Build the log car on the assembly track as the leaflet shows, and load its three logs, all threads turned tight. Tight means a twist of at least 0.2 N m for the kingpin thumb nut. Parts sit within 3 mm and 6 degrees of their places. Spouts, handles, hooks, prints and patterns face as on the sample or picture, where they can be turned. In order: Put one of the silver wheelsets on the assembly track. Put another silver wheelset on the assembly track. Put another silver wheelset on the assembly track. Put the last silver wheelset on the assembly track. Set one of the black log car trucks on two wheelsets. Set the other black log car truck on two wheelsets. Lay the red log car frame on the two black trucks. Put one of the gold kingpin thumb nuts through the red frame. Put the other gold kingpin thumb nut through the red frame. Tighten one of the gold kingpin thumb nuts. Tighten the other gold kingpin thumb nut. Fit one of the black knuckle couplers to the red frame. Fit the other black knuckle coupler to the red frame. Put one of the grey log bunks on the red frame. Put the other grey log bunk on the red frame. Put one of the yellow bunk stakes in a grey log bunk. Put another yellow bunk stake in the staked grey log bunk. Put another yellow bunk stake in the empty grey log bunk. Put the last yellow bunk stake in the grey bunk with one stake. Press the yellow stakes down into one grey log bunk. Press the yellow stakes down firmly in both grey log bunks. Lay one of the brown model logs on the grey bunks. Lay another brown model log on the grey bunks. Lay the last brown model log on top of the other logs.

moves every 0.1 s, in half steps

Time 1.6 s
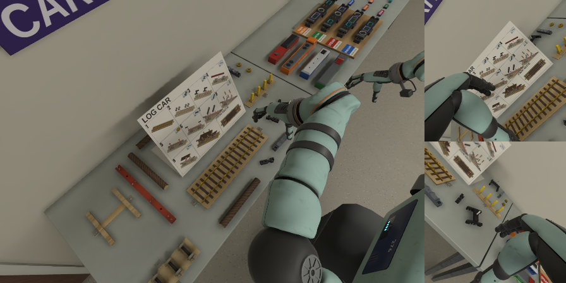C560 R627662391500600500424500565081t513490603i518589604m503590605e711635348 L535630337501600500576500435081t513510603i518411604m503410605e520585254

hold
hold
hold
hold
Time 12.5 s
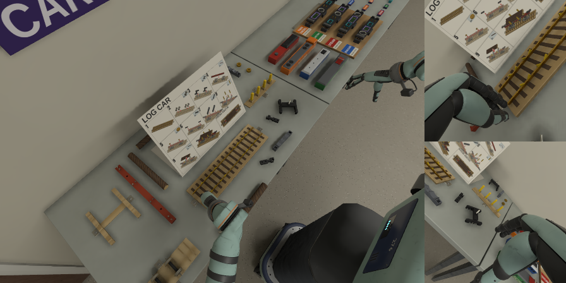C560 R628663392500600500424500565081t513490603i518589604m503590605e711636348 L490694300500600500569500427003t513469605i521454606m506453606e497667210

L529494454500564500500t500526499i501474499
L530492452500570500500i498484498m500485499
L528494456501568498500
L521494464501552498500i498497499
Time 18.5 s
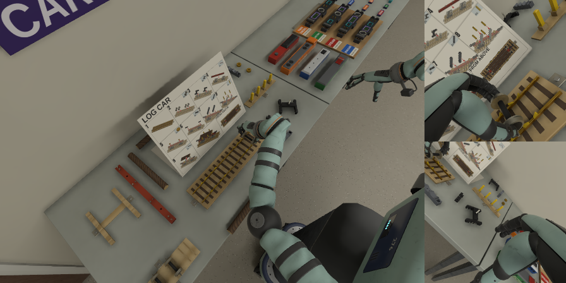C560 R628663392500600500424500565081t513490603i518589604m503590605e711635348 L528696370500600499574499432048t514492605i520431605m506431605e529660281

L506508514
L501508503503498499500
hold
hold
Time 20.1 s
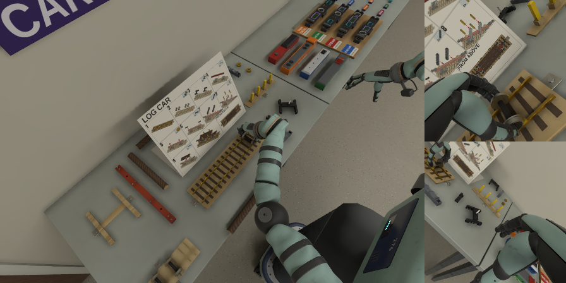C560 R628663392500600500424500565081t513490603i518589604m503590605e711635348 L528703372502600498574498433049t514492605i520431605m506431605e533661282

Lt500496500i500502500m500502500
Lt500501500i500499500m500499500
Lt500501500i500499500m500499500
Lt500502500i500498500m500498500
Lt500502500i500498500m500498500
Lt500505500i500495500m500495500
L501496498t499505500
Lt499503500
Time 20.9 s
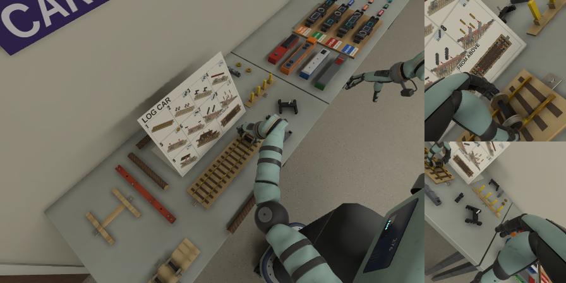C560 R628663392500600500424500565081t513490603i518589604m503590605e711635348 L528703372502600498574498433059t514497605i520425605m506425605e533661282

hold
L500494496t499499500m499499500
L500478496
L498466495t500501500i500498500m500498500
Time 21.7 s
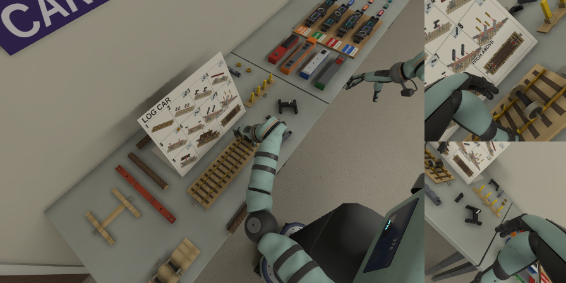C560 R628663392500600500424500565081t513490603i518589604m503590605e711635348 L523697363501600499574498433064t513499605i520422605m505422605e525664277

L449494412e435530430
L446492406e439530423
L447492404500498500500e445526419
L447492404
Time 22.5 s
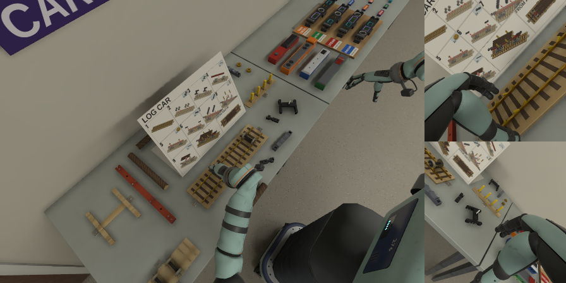C560 R628663392500600500424500565081t513490603i518589604m503590605e711636348 L499695323501600500575499434064t513499605i520422605m505422605e503673240

L444492405
L444494405
L446494406500500500500
L446492406
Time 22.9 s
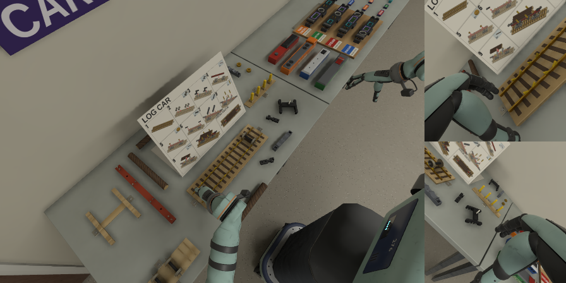C560 R628663392500600500424500565081t513490603i518589604m503590605e711636348 L487694302501600500575499434064t513499605i520422605m505422605e499672218

L446492406
L446492406500498500500
L446492406
L446492406
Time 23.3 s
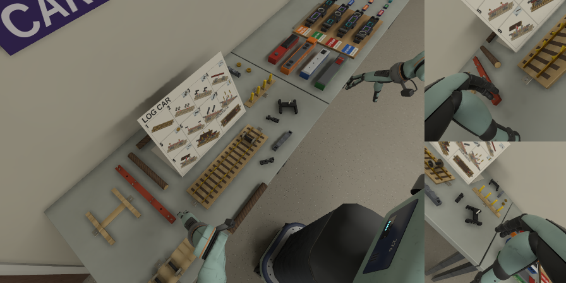C560 R628663392500600500424500565081t513490603i518589604m503590605e711636348 L475692282501600500575499434064t513499605i520422605m505422605e500667196

L446494406
L447494407e526476425
L449492412
L452492420499498502500
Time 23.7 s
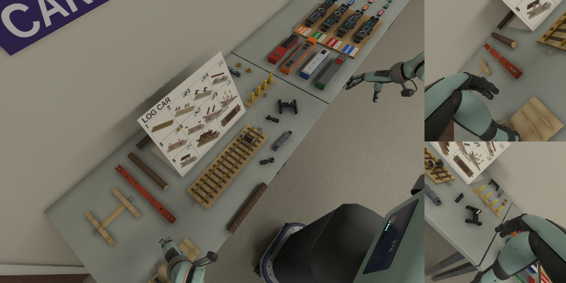C560 R628663392500600500424500565081t513490603i518589604m503590605e711636348 L463691262501600500575499434064t513499605i520422605m505422605e505661179

L465494438
L477496458
L489496478
hold
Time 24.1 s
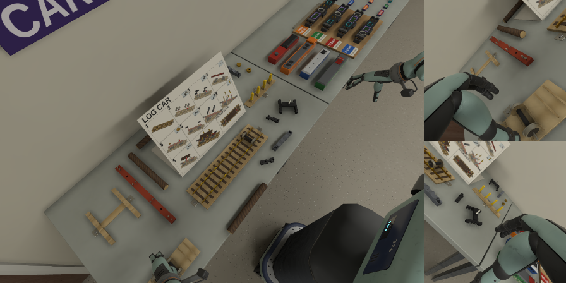C560 R628663392500600500424500565081t513490603i518589604m503590605e711635348 L458691254500600500576500435064t513499605i520422605m505422605e508658173

hold
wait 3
L503498499
hold
hold
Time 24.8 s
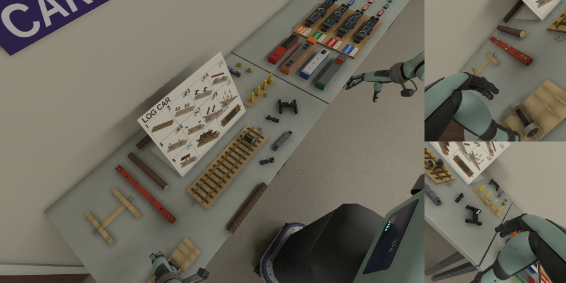C560 R628663392500600500424500565081t513490603i518589604m503590605e711635348 L459691254500600500576500435064t513499605i520422605m505422605e508658173

L502514501
L502532501502502501500
L503546499
L501554498t500499500i500503500m500503500
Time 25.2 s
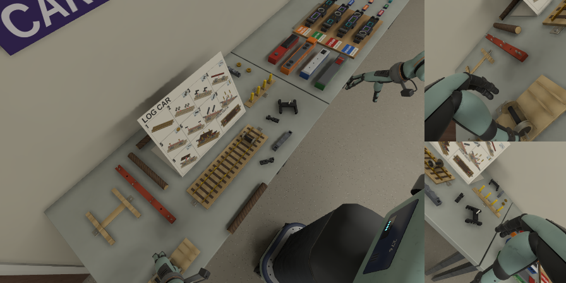C560 R628663392500600500424500565081t513490603i518589604m503590605e711635348 L459699255500600500575500434064t513499605i520422605m505422605e510662173

L501544498t500498500i500502500m500502500e511536506
L501530498t500493500i500504500m500504500
L501514498t499500500i500501500m500501500
L503502499t500496500i500503500m500503500
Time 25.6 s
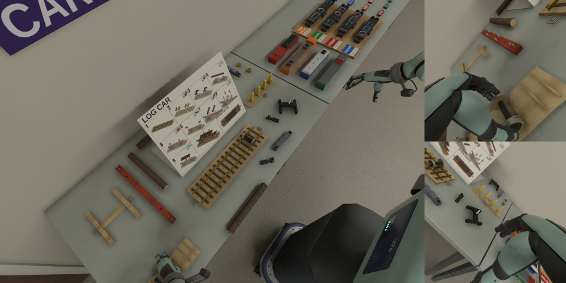C560 R628663392500600500424500565081t513490603i518589604m503590605e711636348 L459705255500600500575500434058t513496605i520426605m505425605e511667174

Lt500501500i500499500m500499500
Lt500499500i500503500m500503500
Lt500497500i500505500m500505500
hold
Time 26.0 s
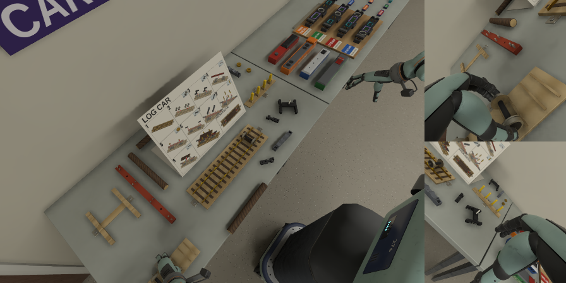C560 R628663392500600500424500565081t513490603i518589604m503590605e711636348 L459705255500600500575500434054t513495605i520428605m505428605e511667174

Li500505500m500505500
Lt500499500i500501500m500501500
Lt500494500i500503500m500503500
Lt501488499i499505500m500504499
Lt501486499i499506500m500505499
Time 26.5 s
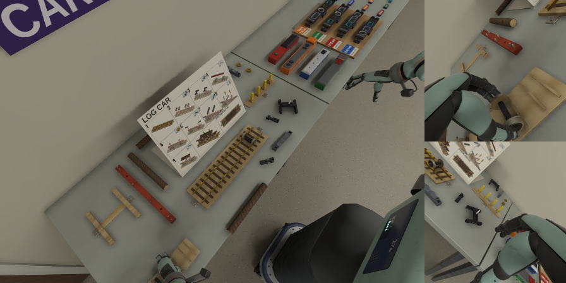C560 R628663392500600500424500565081t513490603i518589604m503590605e711636348 L459705255500600500575500434049t513493605i520431605m505431605e511667174

Lt501486499i499508500m500507499
Lt500486499i500509499m500508499
hold
hold
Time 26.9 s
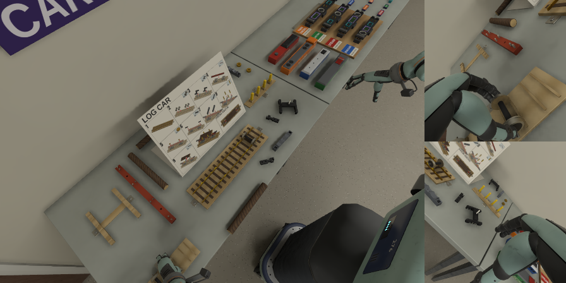C560 R628663392500600500424500565081t513490603i518589604m503590605e711636348 L459705255500600500575500434048t513492605i520432605m505432605e511667174

L501484498
L501470503
L504474518
L505484537
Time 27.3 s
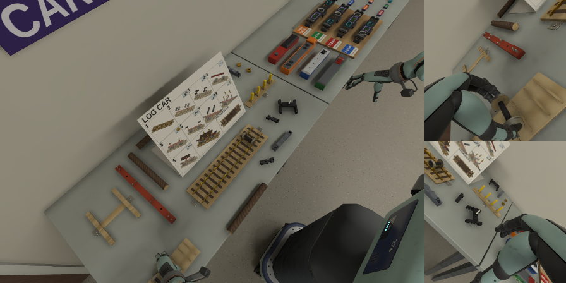C560 R628663392500600500424500565081t513490603i518589604m503590605e711636348 L459702257500600501575500434048t512493605i520432605m506432605e510665175

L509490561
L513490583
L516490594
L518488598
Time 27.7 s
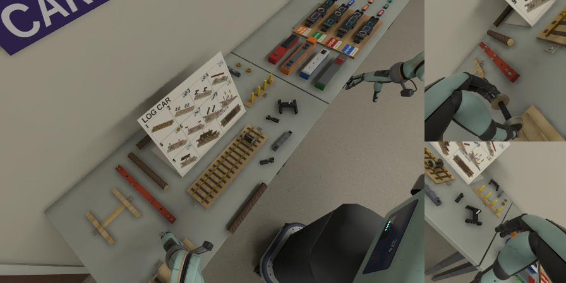C560 R627663392500600500424500565081t513490603i518589604m503590605e711636348 L461700274500600500575500434048t512493605i520432605m506432605e503669189

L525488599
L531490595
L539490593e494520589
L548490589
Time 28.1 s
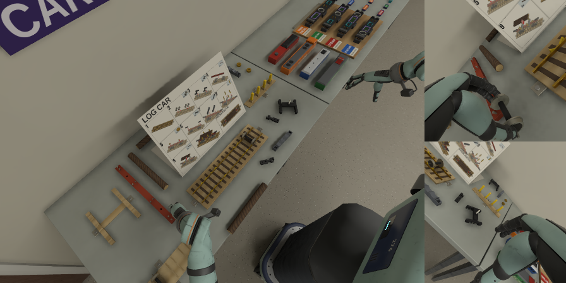C560 R628663392500600500424500565081t513490603i518589604m503590605e711636348 L468699296500600500575500434048t512493605i520432605m506432605e500673209

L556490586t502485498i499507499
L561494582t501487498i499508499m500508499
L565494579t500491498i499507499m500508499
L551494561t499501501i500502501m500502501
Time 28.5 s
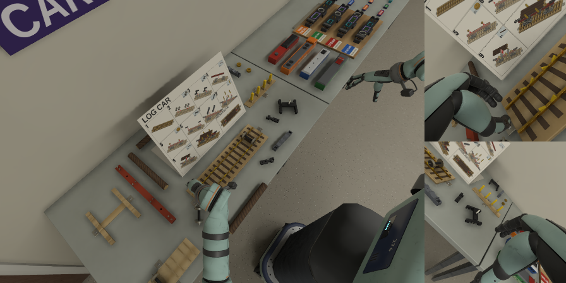C560 R628663392500600500424500565081t513490603i518589604m503590605e711636348 L479698312500600500575500434023t514477603i519441604m505441604e501675227

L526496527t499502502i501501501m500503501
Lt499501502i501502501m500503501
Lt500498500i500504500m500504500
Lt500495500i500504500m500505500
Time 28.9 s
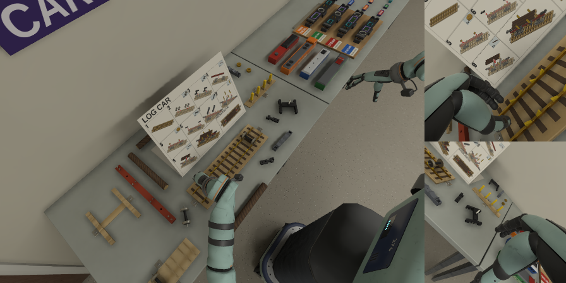C560 R628663392500600500424500565081t513490603i518589604m503590605e711636348 L484697318500600500575500434019t513477605i520445605m505446605e502675231

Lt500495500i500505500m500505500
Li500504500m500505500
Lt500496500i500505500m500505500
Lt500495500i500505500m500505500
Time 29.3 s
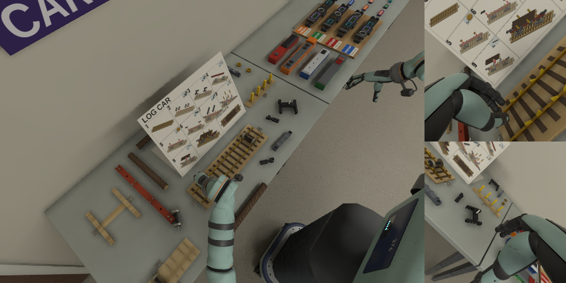C560 R628663392500600500424500565081t513490603i518589604m503590605e711636348 L484697319500600500575500434008t513472605i520450605m505452605e502675231

Li500505500m500505500
Lt500495500i500505500m500505500
L495496493500504500500t500506500i500494500m500492500
L485494481500510500500t500512500i500487500m500485500
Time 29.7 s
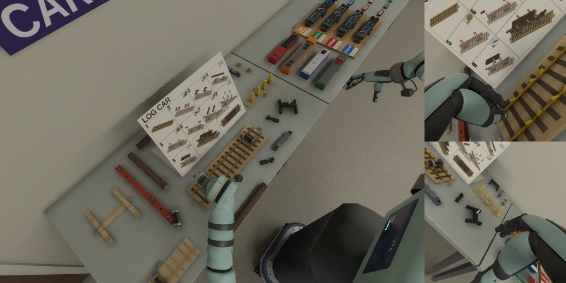C560 R628663392500600500424500565081t513490603i518589604m503590605e711636348 L484697318500600500574500433001t513468605i520454606m505455605e502675230

L470490466498520499500t500518500i500482500m500482500
L454488451498530499500t500519500i500483500m500482500
L441486440497536496500t500519500i500481500m500481500
L436484432497540496500t500516500i500485500m500484500
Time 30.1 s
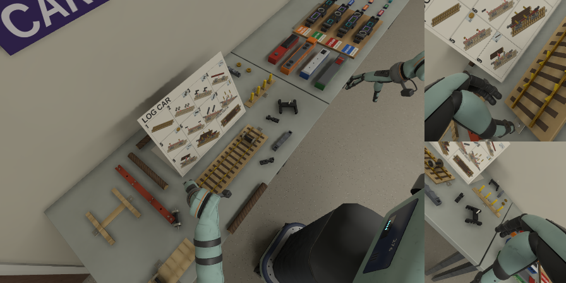C560 R628663392500600500424500565081t513490603i518589604m503590605e711636348 L474695309501600498559498419044t513489605i520432606m506432605e499671220

L438484433496540498500
L442486438496538500500
L452486450497532501500
L465490463498524499500
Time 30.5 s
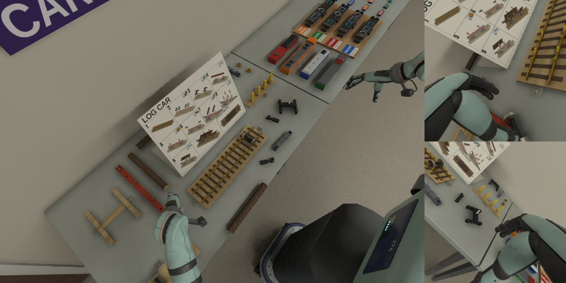C560 R628663392500600500424500565081t513490603i518589604m503590605e711636348 L462693296501600496534496406064t513499605i520423606m506422605e497667211

L479494475498514499500
hold
hold
L501496498
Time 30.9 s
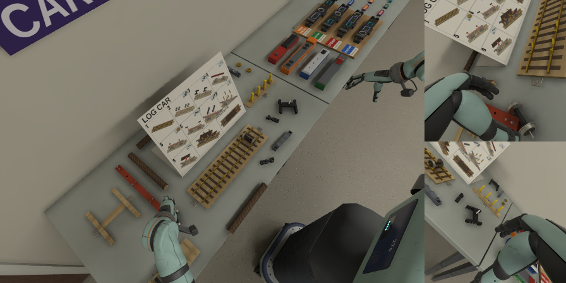C560 R628663392500600500424500565081t513490603i518589604m503590605e711636348 L459692293502600495528495404064t513499605i520423606m506422605e497666210

hold
L501506498500502500500
L500524500500508500500
L497540501499508502500
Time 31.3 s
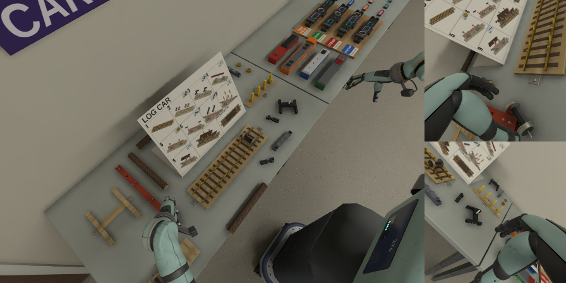C560 R628663392500600500424500565081t513490603i518589604m503590605e711636348 L458696293501600495524495403064t513499605i520423606m506422605e497667211

L497552501499506502500
L500552500t500497500i500502500m500503500
L501540498i500501500m500502500
L502524496t500501500
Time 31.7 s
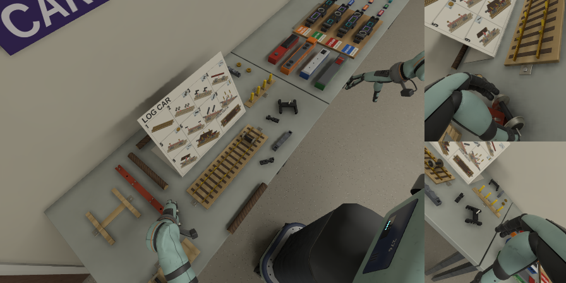C560 R628663392500600500424500565081t513490603i518589604m503590605e711636348 L458707293501600495523494403061t513497605i520424606m505424605e499672212

Lt500499500m500501500
L501500498t500493500i500504500m500504499
Lt500497500i500503500m500503500
Lt500497500i500504500m500505500
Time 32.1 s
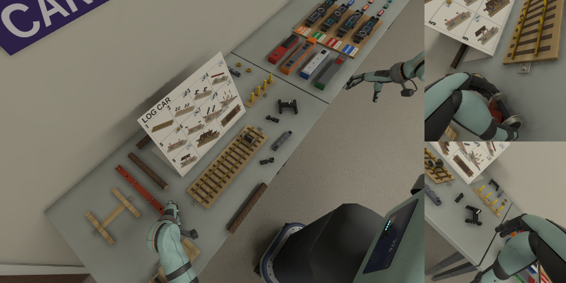C560 R628663392500600500424500565081t513490603i518589604m503590605e711636348 L458707293501600495523495403054t513494605i520427606m505427605e500673212

Lt500497500i500504500m500505501
Lm500505500
Lt500502500i500504500m500500499
Lt500498500i500501500m500502500
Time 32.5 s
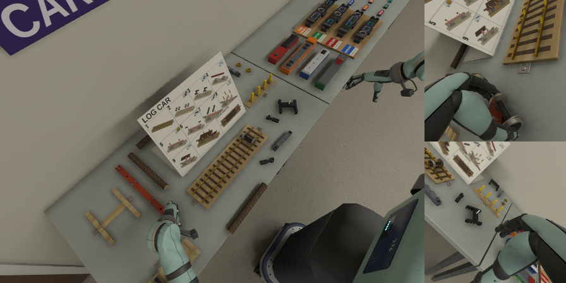C560 R628663392500600500424500565081t513490603i518589604m503590605e711636348 L458707293501600495523495403052t513495605i520430606m505430605e500673212

Lt500490499i499503499m500505499
Lt501483499i499505500m500508499
Li499506500
Lt501483498i500509499m500510498
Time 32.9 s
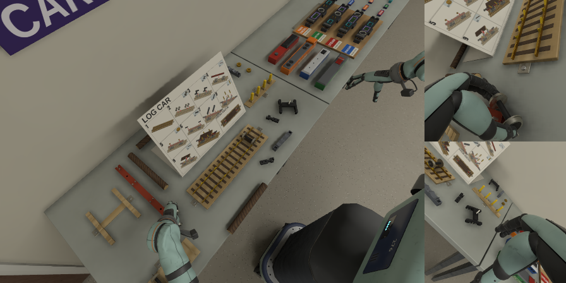C560 R628663392500600500424500565081t513490603i518589604m503590605e711636348 L458707293501600495523494403048t513492605i520430606m505431605e500673212

hold
hold
hold
L501478498
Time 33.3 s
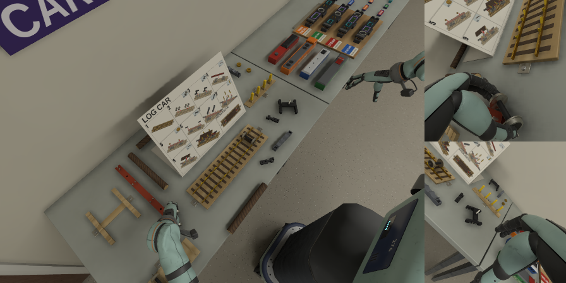C560 R628663392500600500424500565081t513490603i518589604m503590605e711636348 L458707293501600494523494403048t513492605i520432605m506432605e500673212

L503460499e493488505
L508460506500498500500e495490509
L518470516500496500500
L536480535500490500500
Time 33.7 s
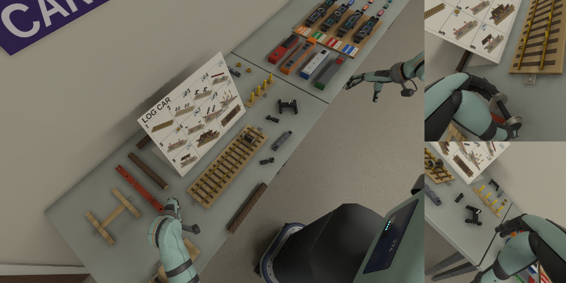C560 R628663392500600500424500565081t513490603i518589604m503590605e711635348 L461700296501600494525494403048t513492605i520432605m506432605e498670213

L551488554500486500500
L563492569500482500500
L571492576501480498500
L573492577501480498500
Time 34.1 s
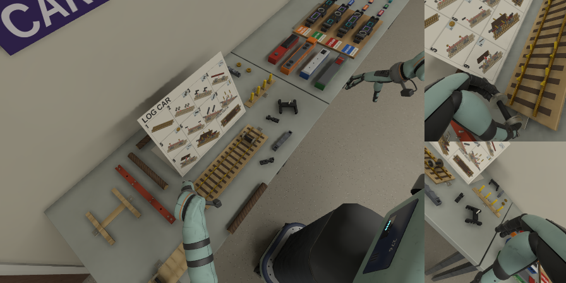C560 R628663392500600500424500565081t513490603i518589604m503590605e711635348 L475699312502600494539494408048t513492605i520432605m506432605e499671222

L572492578500480500500
L572492578500478500500
L573492577500478500500
L573492577501480498500e528504585
